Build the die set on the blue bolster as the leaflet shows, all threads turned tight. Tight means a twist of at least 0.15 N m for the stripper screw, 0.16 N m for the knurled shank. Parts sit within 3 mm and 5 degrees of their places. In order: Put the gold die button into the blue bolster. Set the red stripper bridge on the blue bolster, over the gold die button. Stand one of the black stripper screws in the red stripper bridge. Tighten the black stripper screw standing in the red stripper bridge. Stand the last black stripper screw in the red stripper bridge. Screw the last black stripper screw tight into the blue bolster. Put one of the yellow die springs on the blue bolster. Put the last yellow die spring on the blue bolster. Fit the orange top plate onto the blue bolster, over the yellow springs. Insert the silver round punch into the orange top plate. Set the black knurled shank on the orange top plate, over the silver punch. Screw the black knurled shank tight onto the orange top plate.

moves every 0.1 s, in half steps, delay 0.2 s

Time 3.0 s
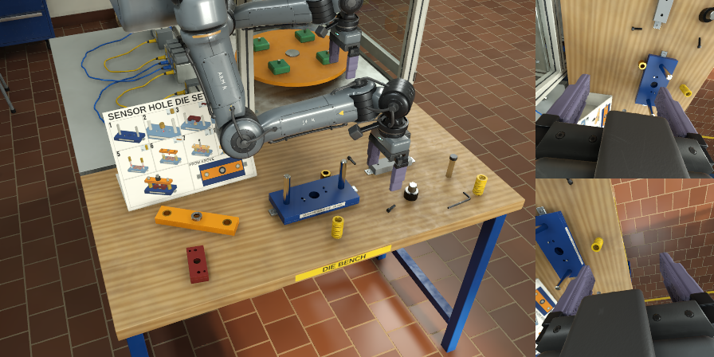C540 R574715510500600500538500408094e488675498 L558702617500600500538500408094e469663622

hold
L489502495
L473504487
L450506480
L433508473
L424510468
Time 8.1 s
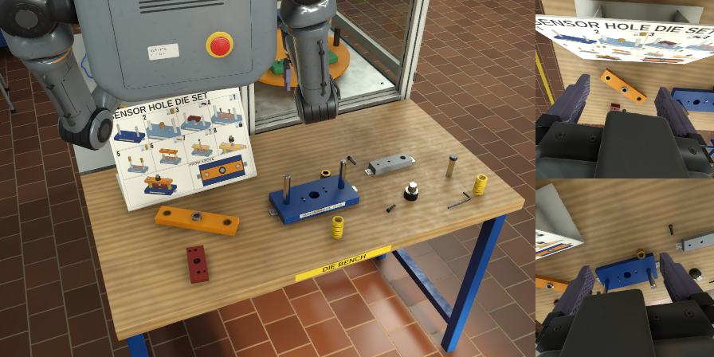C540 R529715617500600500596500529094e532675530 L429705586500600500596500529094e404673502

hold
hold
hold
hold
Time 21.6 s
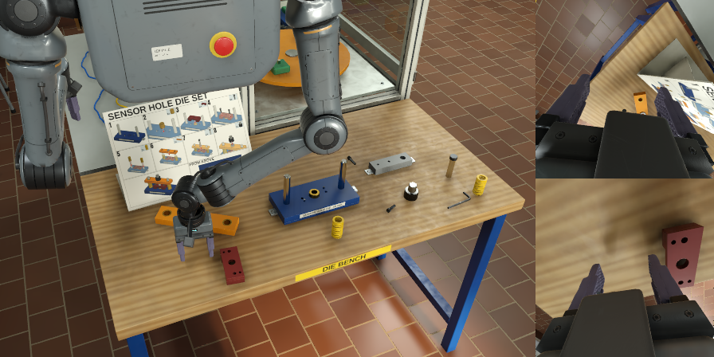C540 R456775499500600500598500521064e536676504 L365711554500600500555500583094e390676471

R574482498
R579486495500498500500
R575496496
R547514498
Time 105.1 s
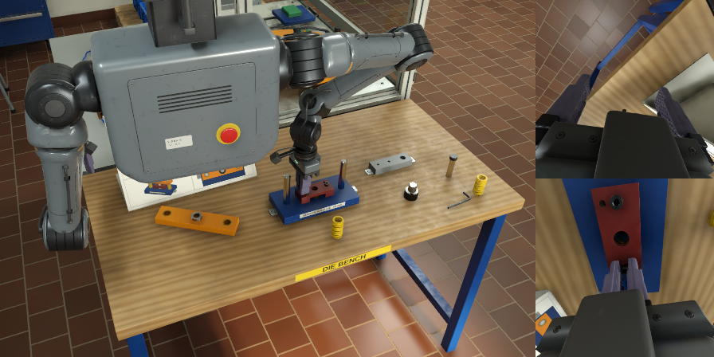C540 R529772561500600500545500411012e589656560 L365757554500600500555500583094e390722471

R500500500500598500500
R500500500500608500500
R500500500500610500500
R500500500500610500500
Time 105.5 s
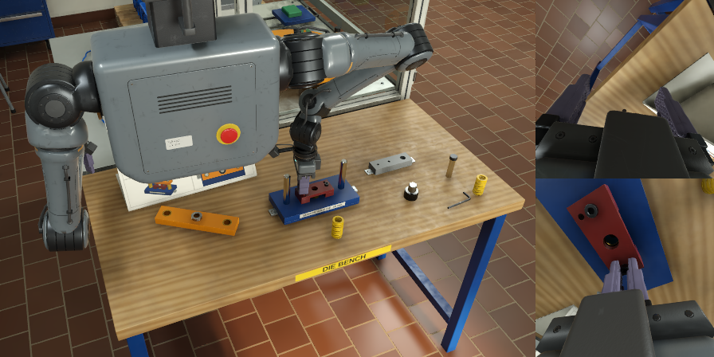C540 R529772561500600500492500400012e589656560 L365757554500600500555500583094e390723471

R500500500500608500500
R500500500500608500500e500500500
R500500500500610500500
R500500500500610500500
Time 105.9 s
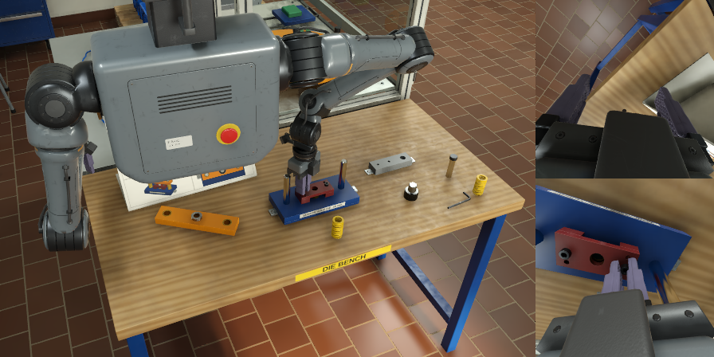C540 R529772561500600500421500439012e590657559 L365757554500600500555500583094e390722471

R500500500500608500500
R500500500500610500500
R500498500500610500500
R500498500500608500500e499498502
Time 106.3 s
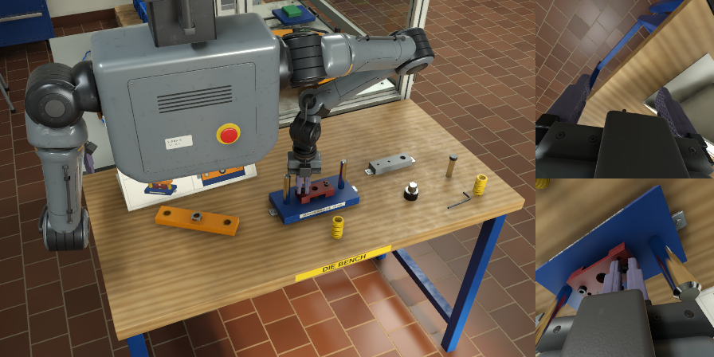C540 R529773561500600500402500518012e590658558 L365757554500600500555500583094e390722471

R500498500500610500500
R500498500500610500500
R500498500500610500500
R500498500500608500500
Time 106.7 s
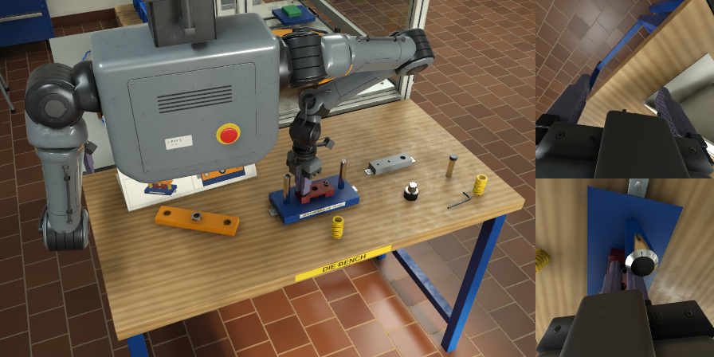C540 R529773561500600500448500586012e590658558 L365757554500600500555500583094e390722471

R500498500500608500500
R500498500500610500500
R500498500500610500500e500498500
R500498500500608500500
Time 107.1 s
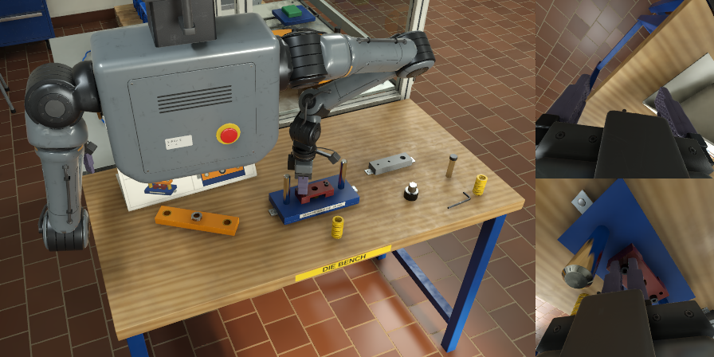C540 R529773561500600500529500596012e591659556 L365757554500600500555500583094e390722471

R500498500500608500500
R500498500500610500500
R500498500500610500500
R500498500500608500500
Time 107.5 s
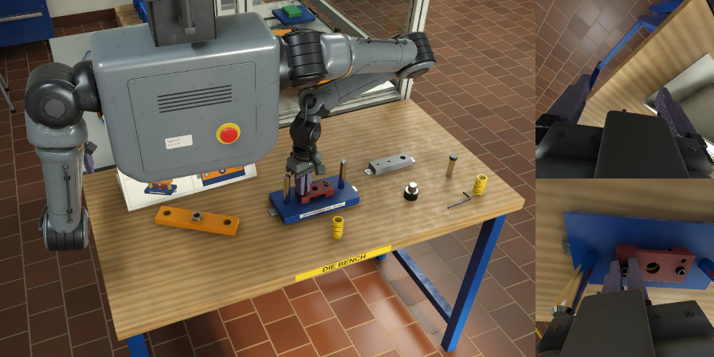C540 R529773561500600500590500543012e591659556 L365757554500600500555500583094e390722471

R500498500500584500500e499498502
R500498500500540500500
hold
hold
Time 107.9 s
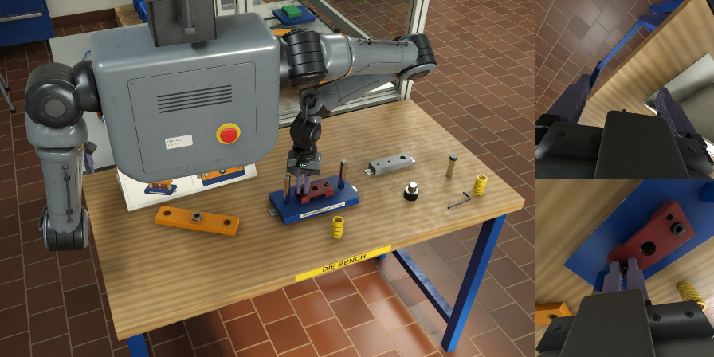C540 R529773561500600500597500476012e591659556 L365757554500600500555500583094e390722471

R500498500500500500510
R500498500500500500507
hold
hold
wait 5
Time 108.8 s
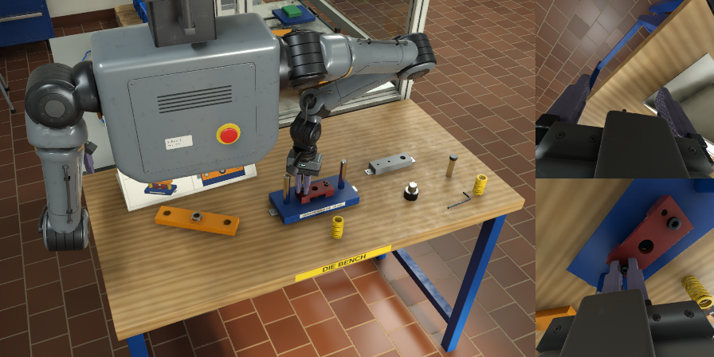C540 R529773561500600500597500475012e591659556 L365757554500600500555500583094e390722471

hold
R500500500501492498500
R500500500500454500500
R500500500500412500500
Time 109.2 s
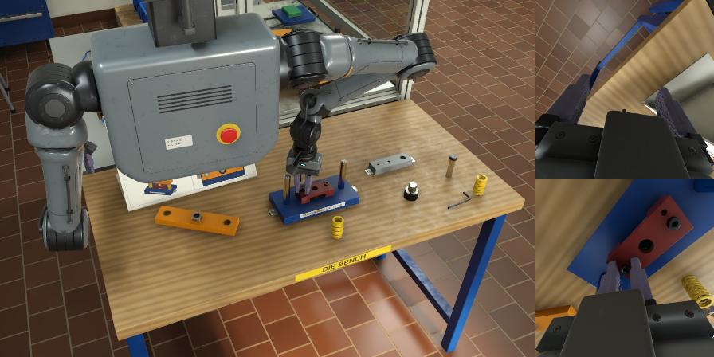C540 R529772561500600500597500475019e591659556 L365757554500600500555500583094e390722471

R503500499500394500500
R501500498500392500500
R500500500500392500500
R500500500500392500500e495494509
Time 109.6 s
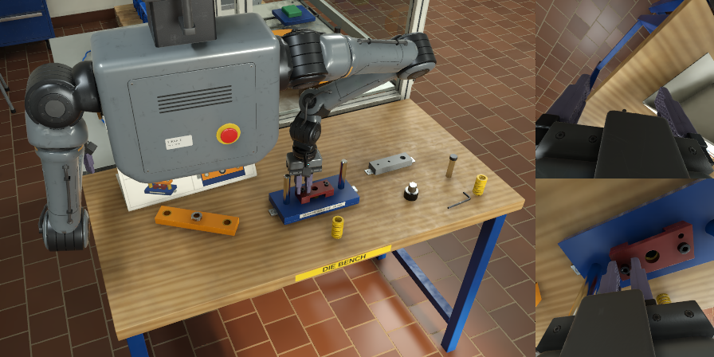C540 R529772561500600500592500540019e591659556 L365757554500600500555500583094e390722471

R500500500500390500500
R499500502500390500500
R500500500500392500500
R500500500500392500500
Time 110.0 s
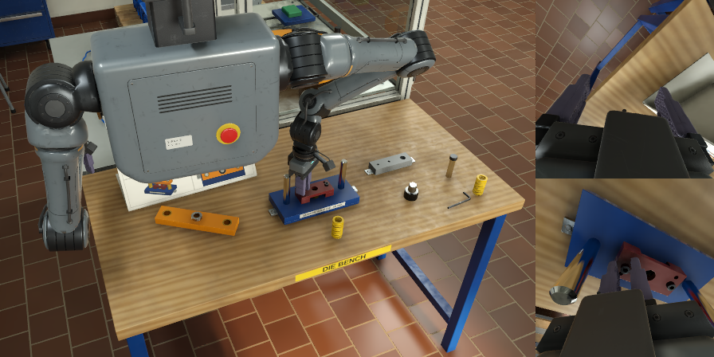C540 R529772561500600500532500595019e590658557 L365757554500600500555500583094e390722471

R500500500500390500500
R500500500500390500500
R500500500500392500500e498494508
R500500500500392500500
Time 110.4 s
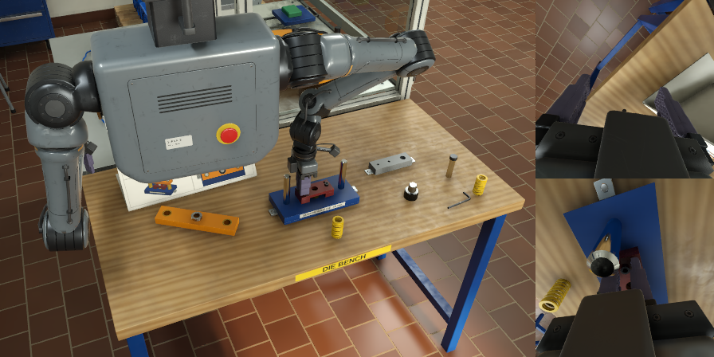C540 R529772561500600500451500587019e590658557 L365757554500600500555500583094e390722471

R500498500500390500500
R501500498500390500500
R500500500500390500500
R499500502500392500500
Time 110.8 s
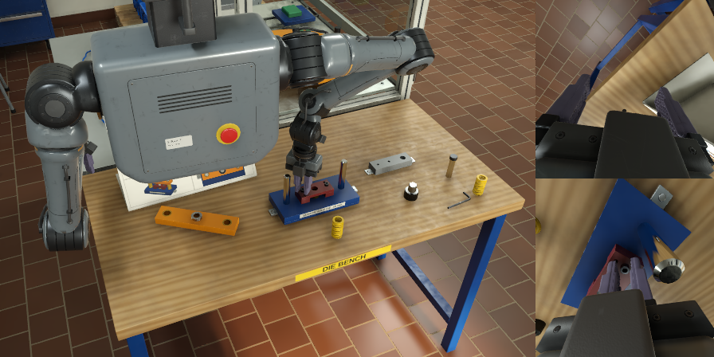C540 R529772561500600500402500522019e590657558 L365757554500600500555500583094e390722471

R499500502500392500500e498494508
R500500500500390500500
R500500500500390500500
R501500498500392500500
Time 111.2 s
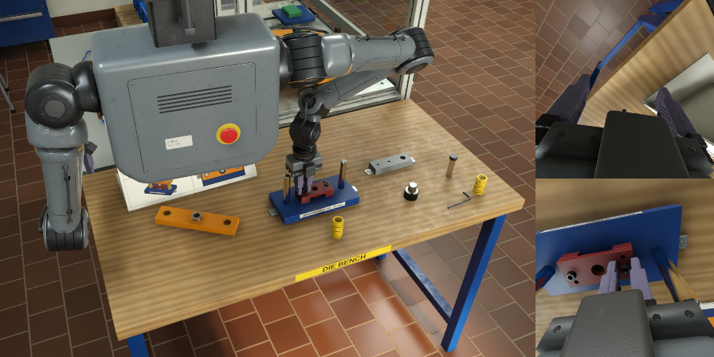C540 R529772561500600500418500443019e589657559 L365757554500600500555500583094e390722471

R500500500500392500500
R500500500500390500500e498492508
R500500500500390500500
R499500502500398500500
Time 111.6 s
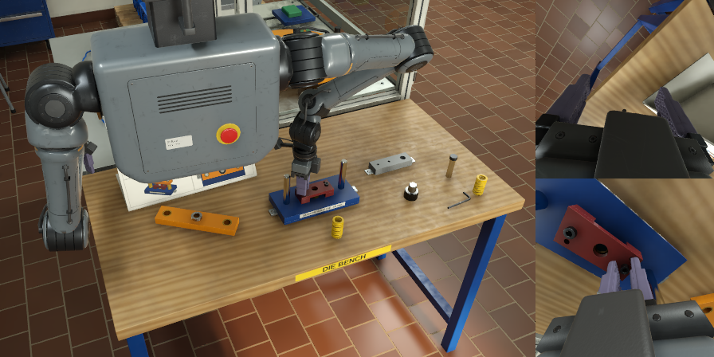C540 R529772561500600500488500401019e589656560 L365757554500600500555500583094e390722471

R500500500498438499500
hold
R500500500500498500500
hold
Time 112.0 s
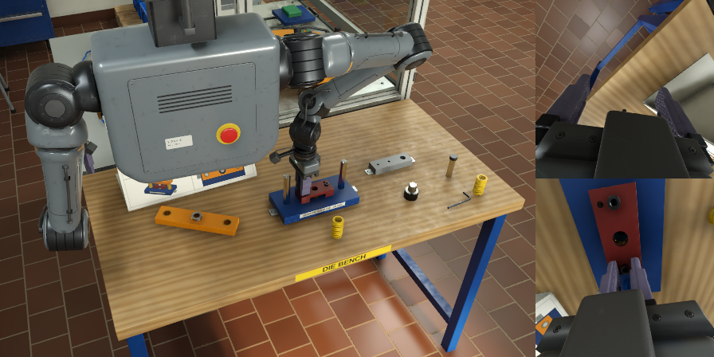C540 R529772561500600500545500411019e588655561 L365757554500600500555500583094e390722471

R501500498500500500481
hold
hold
hold
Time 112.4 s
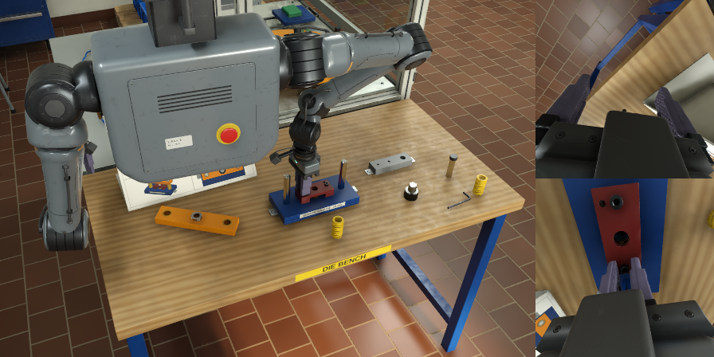C540 R529772561500600500546500411019e589655561 L365757554500600500555500583094e390722471

R500500500
hold
R500500500500526500500
R500500500500570500500
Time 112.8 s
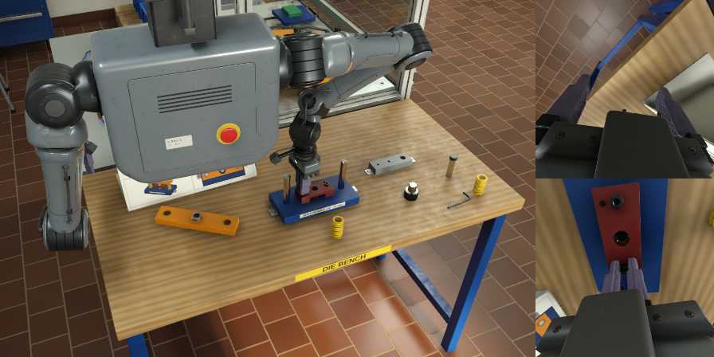C540 R529772561500600500546500411012e588655561 L365757554500600500555500583094e390722471

R500500500500598500500
R500500500500606500500
R500500500500610500500e500500500
R500500500500610500500
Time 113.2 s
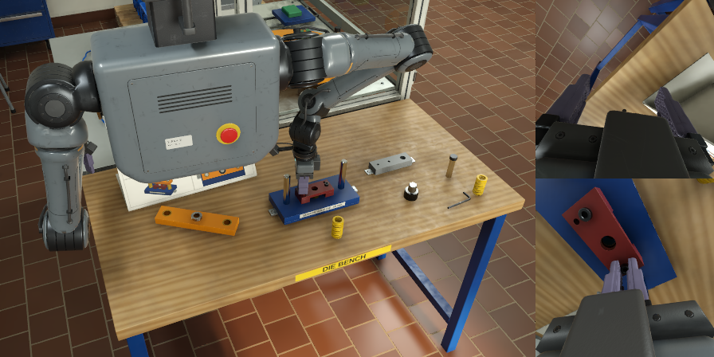C540 R529772561500600500481500402012e589656560 L365757554500600500555500583094e390722471

R500500500500608500500
R500500500502608501500
R500500500500608500500
R500500500500610500500
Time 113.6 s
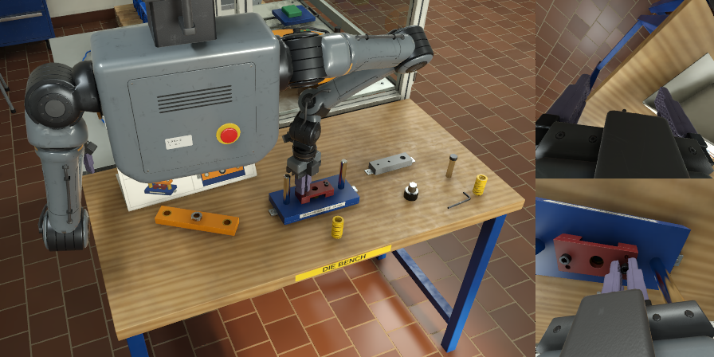C540 R529772561500600500415500448012e590657559 L365757554500600500555500583094e390722471

R500500500500610500500e500500500
R500500500500610500500
R500500500500608500500
R500498500500610500500
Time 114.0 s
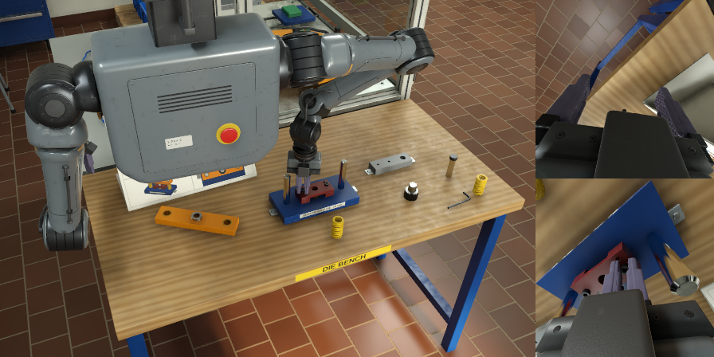C540 R529772561500600500404500529012e590657558 L365757554500600500555500583094e390722471

R500498500500610500500
R500498500500608500500
R500498500500608500500e499498502
R500498500500610500500
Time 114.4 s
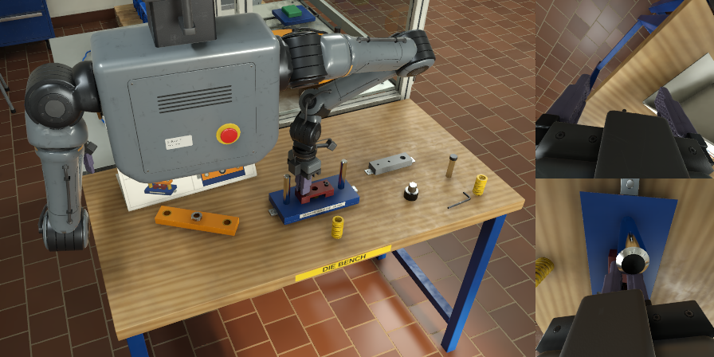C540 R529773561500600500457500590012e590658557 L365757554500600500555500583094e390722471

R500498500500610500500
R500498500500608500500
R500498500500608500500
R500498500500610500500
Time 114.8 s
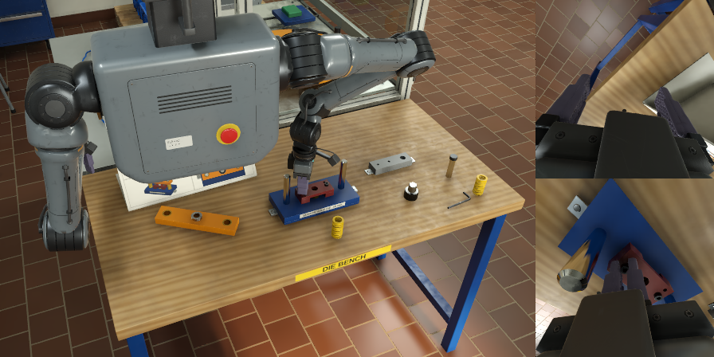C540 R529773561500600500538500592012e591658557 L365757554500600500555500583094e390723471

R500498500500610500500
R500498500500608500500e499498502
R500498500500610500500
R500498500500610500500
